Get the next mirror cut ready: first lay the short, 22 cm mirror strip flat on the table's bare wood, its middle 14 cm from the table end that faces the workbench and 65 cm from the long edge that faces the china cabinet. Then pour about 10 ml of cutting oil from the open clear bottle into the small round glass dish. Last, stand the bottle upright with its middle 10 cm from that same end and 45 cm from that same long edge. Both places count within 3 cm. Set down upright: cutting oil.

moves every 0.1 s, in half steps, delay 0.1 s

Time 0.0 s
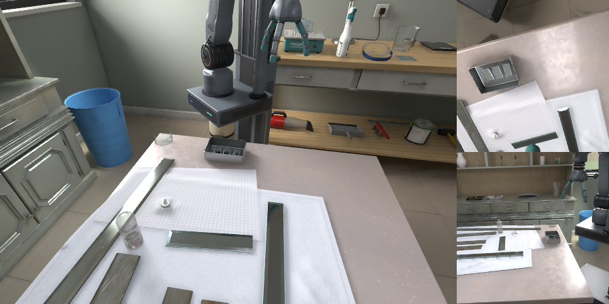C536 R545550452500600500556500417142t500418647i571541647m429541647e503479519

R499498501
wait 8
Rt500501500i499499500m501499500
Rt500502500i495497501m505497501
Rt500520506i487493504m513493504
Rt500528507i487492504m513492504
Rt500528506i488493503m512493503
Rt500531501i492495501m508495501
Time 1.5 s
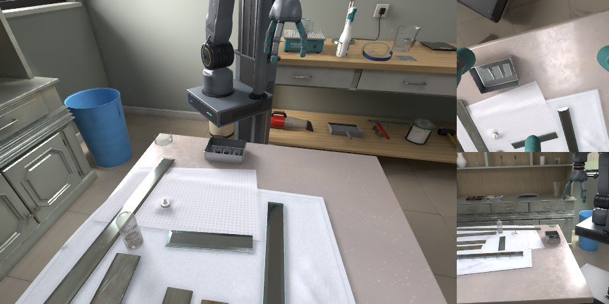C536 R545550452500600500556500417114t500440653i559534650m441534650e503479519

Rt500531498i494497500m506497500
Rt500532494i495497499m505497499
Rt500532489i495497499m505497499
Rt500531484i495497499m505497499
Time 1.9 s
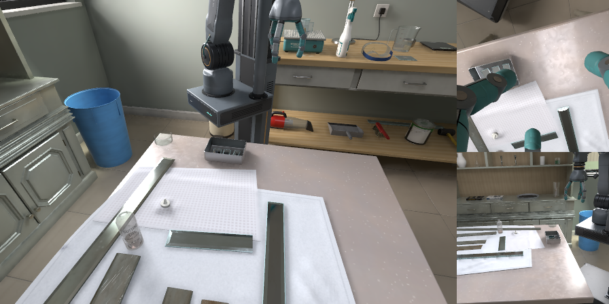C536 R545550452500600500556500417075t500479650i550529650m450529650e503479519

Rt500529480i494497498m506497498
Rt500523482i494497498m506497498
Rt500514488i494497498m506497498
Rt500507494i495497498m505497498
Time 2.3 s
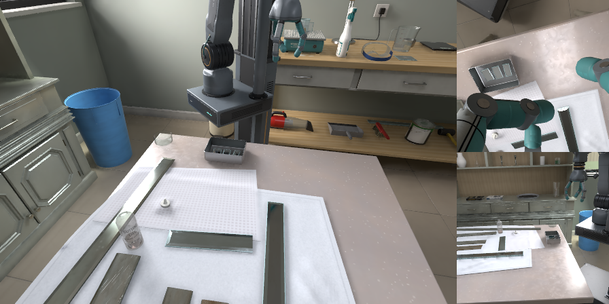C536 R545550452500600500556500417060t500514628i543525648m457525648e503479519

Rt500503496
Rt500501495
R496498501t500500497
R494496503t500500497
Rt500501496
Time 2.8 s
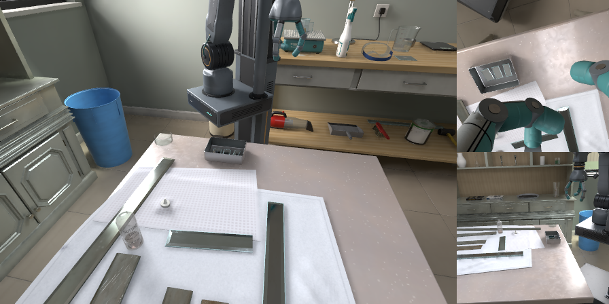C536 R545550452500600500556500417057t500519621i539523647m461523647e503479519

Rt500501496
hold
hold
R487512480496504498500
R475526458493508498500
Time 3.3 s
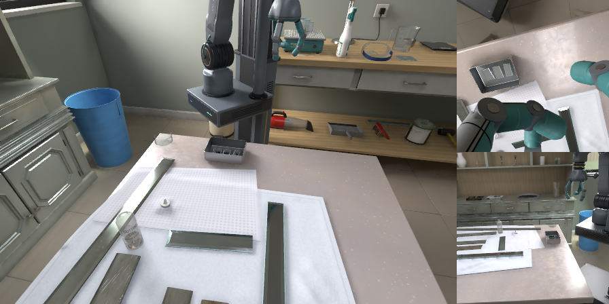C536 R544550452500600500556500417058t500520617i539523647m461523647e503479519

R460540431492514497500t500500501
R452550413489516497500
R444556399486518497500t500500502
R441562393483520497500
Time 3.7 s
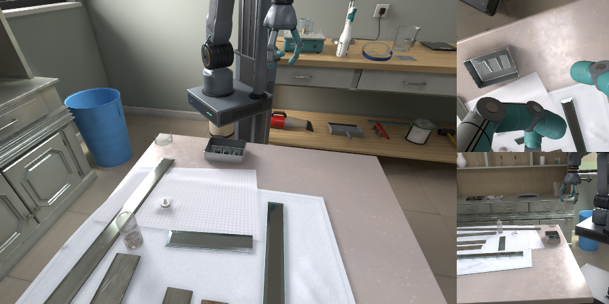C536 R539557441501600495549495413058t500520617i539523647m461523647e503480512

R437564389483522497500
R437566389482522495500t500500498
R436566387482522495500t500500497
R436566387482522495500
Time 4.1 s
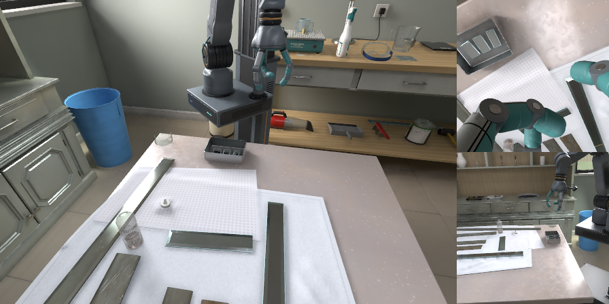C536 R531566425502599488540488409058t500520618i539523647m461523647e503483504

R436564387483522497500
R437564386483520497500
R437566386483520497500
R437566386480522497500
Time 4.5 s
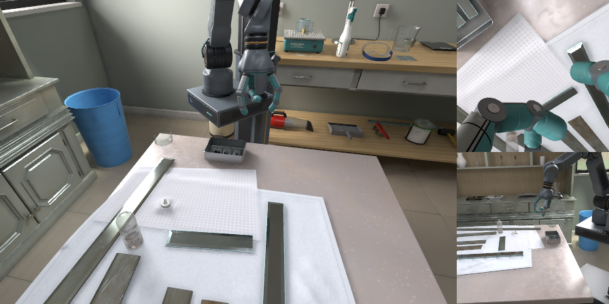C536 R521577406503598479529479406058t500520616i539523647m461523647e502489491

R437566386480522497500
R437566386482522495500t500500501
R440566386482522495500
R439566385483522497500t500500502
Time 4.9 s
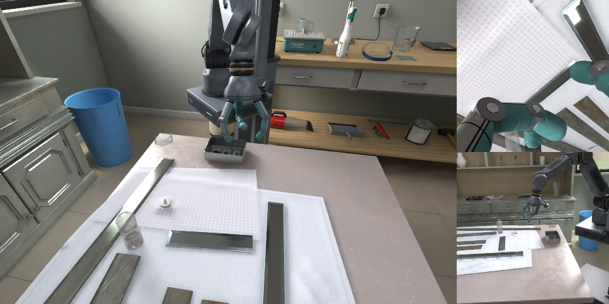C536 R511588387502595470517470406058t500520616i539523647m461523647e499497478

R440566386483520497500
R442570388483520497500t500500502
R444574388483518497500t500500501
R450578391485518498500t500500498
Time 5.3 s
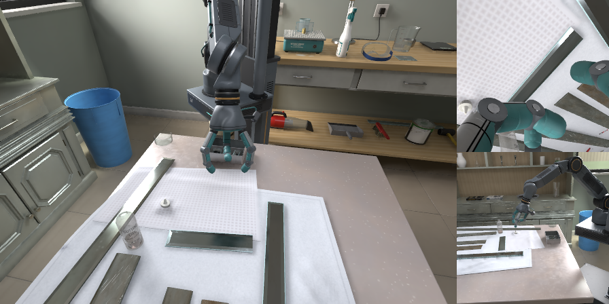C536 R502599368500593462505462408057t500520618i539523647m461523647e496510464

R455582394486516497500t500500497
R462586398487512498500
R470584410490510498500
R479580421
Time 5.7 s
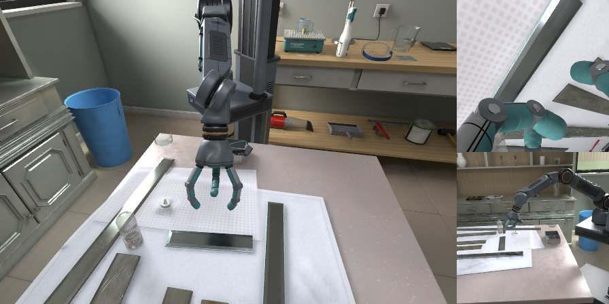C536 R494614348497589455495455411058t500520616i539523647m461523647e493533449

R488568440
R494556456
R497534473
Rt500500501
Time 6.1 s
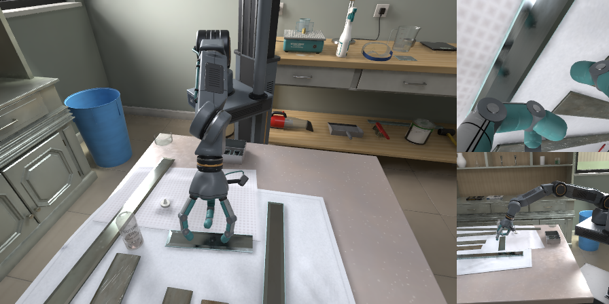C536 R491625338497589454493454411058t500520616i539523647m461523647e492550443

R499504496
Rt500500502
hold
Rt500500502
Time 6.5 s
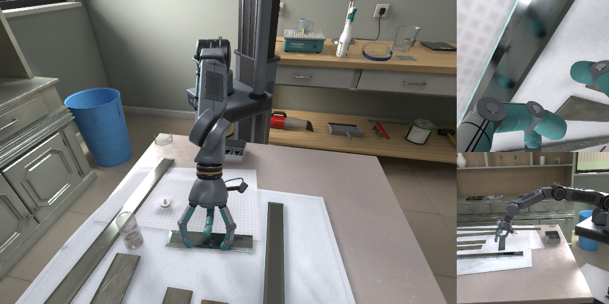C536 R491627337497589454493453412058t500520617i539523647m461523647e492551443

Rt500500501
Rt500500498
R501496501t500500497
hold
hold
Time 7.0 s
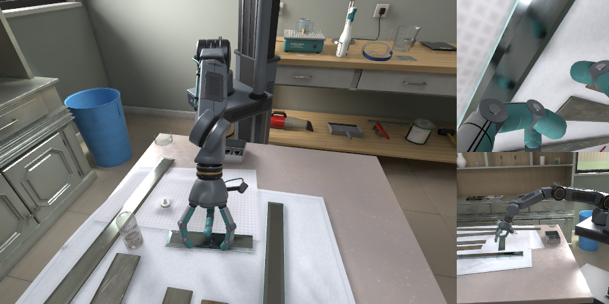C536 R491627337497588453493453412058t500520616i539523647m461523647e492551443

hold
R500510503
R500520503
R500528503
R501526501t500500501
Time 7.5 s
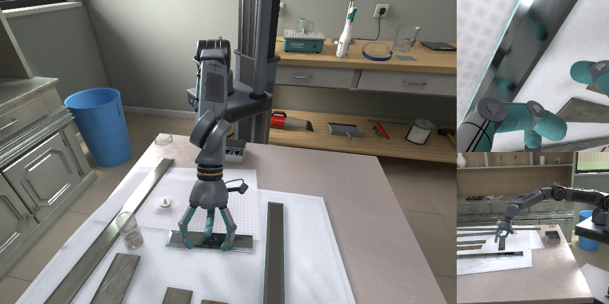C536 R492628337497589454493453412058t500520616i539523647m461523647e492552443

hold
Rt500500502
R499502501
Rt500500502
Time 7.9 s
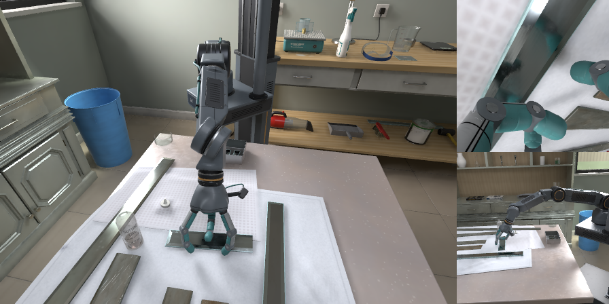C536 R492632337497588454493453412058t500520617i539523647m461523647e492554442

Rt500500501
Rt500500498
R500500503t500500497
R500504503
R500508503
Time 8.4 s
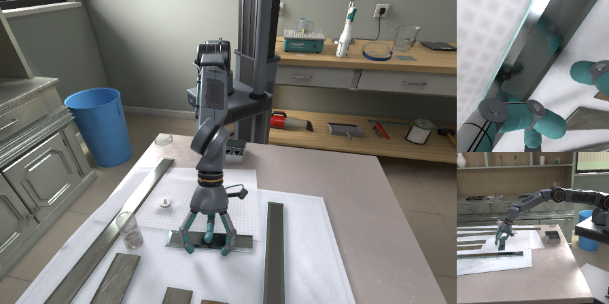C536 R492632337497588453493453412058t500520617i539523647m461523647e492554442

R500510503
R500512503
R500512503
R500514500
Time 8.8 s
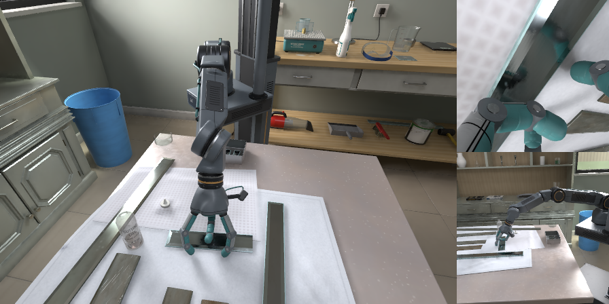C536 R492634337497588454494453412058t500520616i539523647m461523647e492555442

R500512500t500500501
R499514501
R500496503t500500501
R500496503t500500501
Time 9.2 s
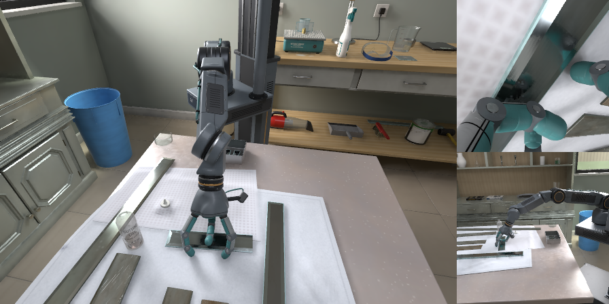C536 R492635337497588453493453412058t500520616i539523646m461523646e492556442

Rt500500502
Rt500500501
Rt500500498
hold
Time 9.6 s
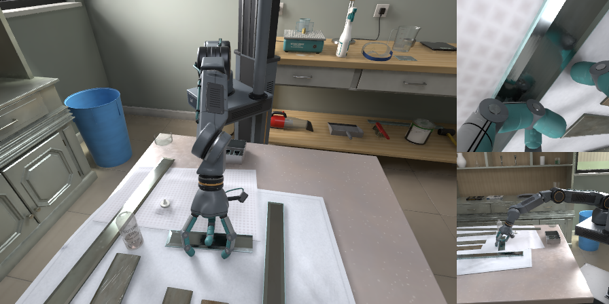C536 R492635337497588453493453412058t500520618i539523646m461523646e492556442

hold
R501496510
R501496518
R502494528
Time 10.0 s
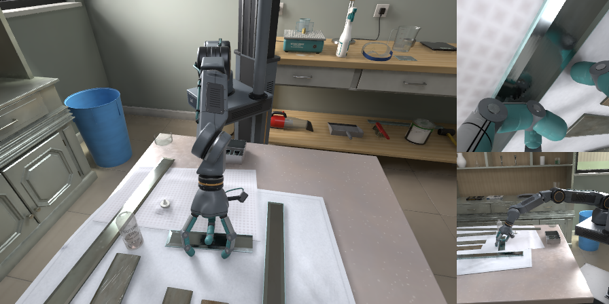C536 R492635338497588453493453412058t500520616i539523647m461523647e492554442

R502496537
R503494541
R503496541t500500501
R503496541
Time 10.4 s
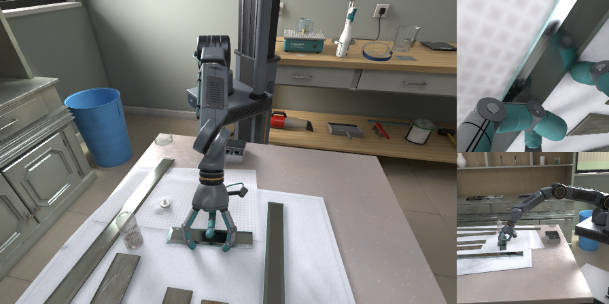C536 R492635343497588453494453412058t500520616i539523647m461523647e492545444

R503494541t500500502
R504494540
R503496538t500500502
R502498534t500500501
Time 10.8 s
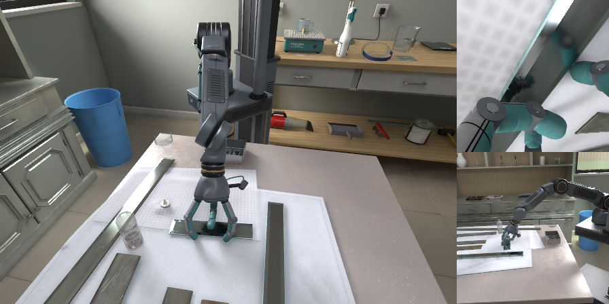C536 R492634348497588453493453412058t500520618i539523647m461523647e493540446

R500498530t500500498
R501498521t500500497
hold
hold
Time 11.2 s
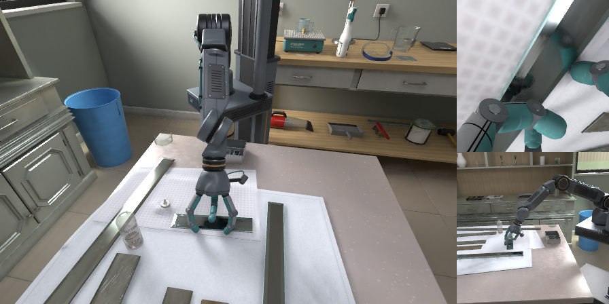C536 R493634353497588453494453412058t500520616i539523647m461523647e493535448

hold
hold
hold
Rt500500501
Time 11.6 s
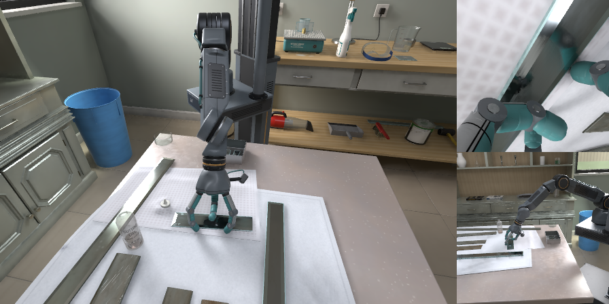C536 R493634354497588453494453412058t500520616i539523647m461523647e493535448

hold
Rt500500501
Rt500500501
Rt500500502
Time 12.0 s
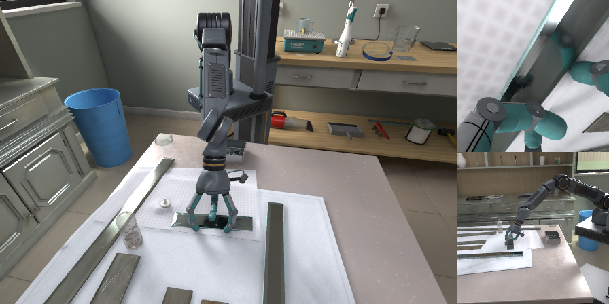C536 R493634354497588453493453412058t500520617i539523647m461523647e493535448

hold
Rt500499502
hold
Rt500500498
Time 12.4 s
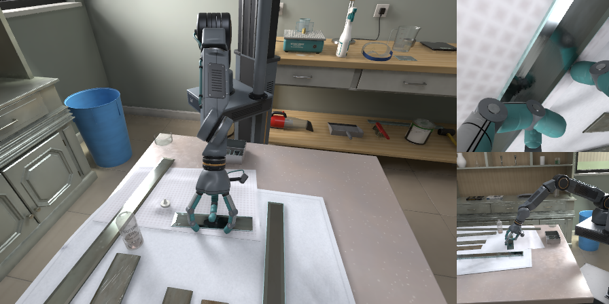C536 R493634354497588453493453412058t500520619i539523647m461523647e493535448

Rt500500497
Rt500500497
hold
Rt500500499
R501498507
R501498516
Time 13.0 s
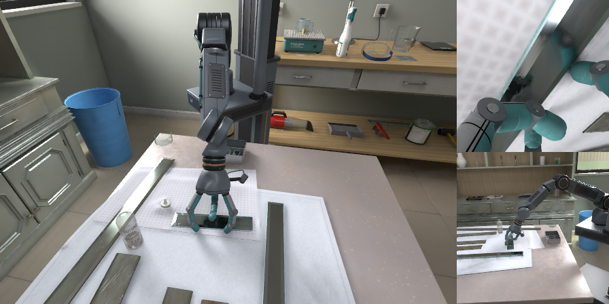C536 R493634354497588453493453412057t500520616i539523647m461523647e493535448

R502498526t500500501
R502498531
R503496533t500500501
R503496533t500500501
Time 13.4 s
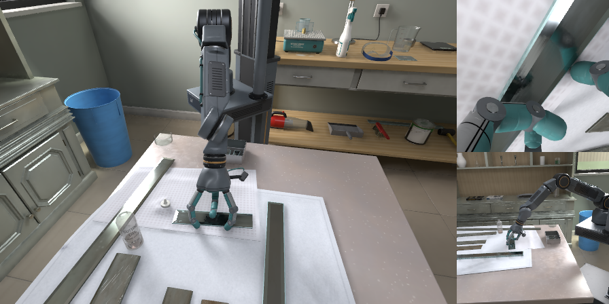C536 R493635357497588453494453412058t500520616i539523647m461523647e493532450

R502498528t500500502
R501498524
R501496518t500500502
R501492510
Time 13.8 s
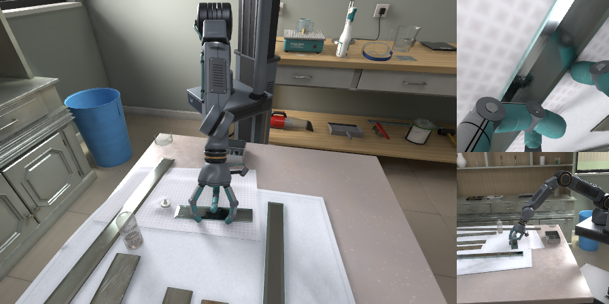C536 R494634362497588453494453412058t500520618i539523647m461523647e493528452

R500484503t500500498
R500472500t500500497
R499472499t500500497
hold
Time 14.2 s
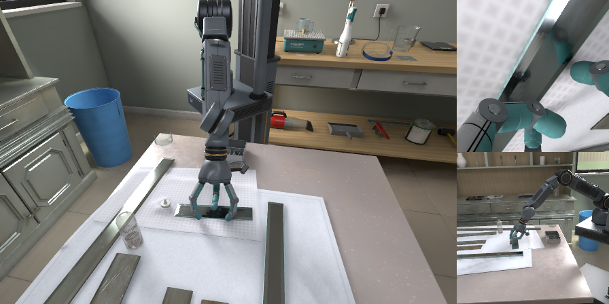C536 R494633362497588454494453412058t500520617i539523647m461523647e493527452

R499490501
hold
hold
hold
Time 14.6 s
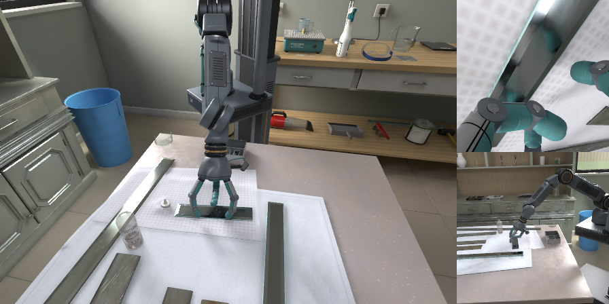C536 R494630362497588453493453412058t500520616i539523647m461523647e493526453

R497496503503506500500t500482511i488493487m512493487
R494494503508512500500t500455522i493496493m507496493
R493492504514518500500t500447521i497498495m503498495
R490490504517522501500
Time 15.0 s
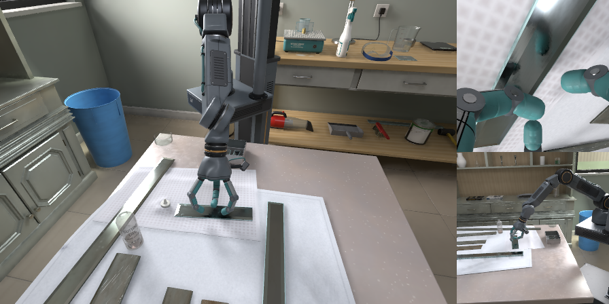C536 R493630362494590457489457411044t500482636i531518639m469518639e494526453

R490488504520526501500t500482502
R490486504523530501500
R490486504523530501500
R489488505523532501500
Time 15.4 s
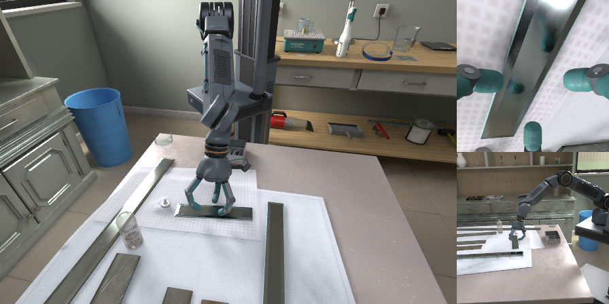C536 R491629363489594468477466409058t500464638i532519639m468519639e495529451

R487488504523530501500
R487488504524530499500t500499501
R487488504524530499500
R489488505523530501500t500499501
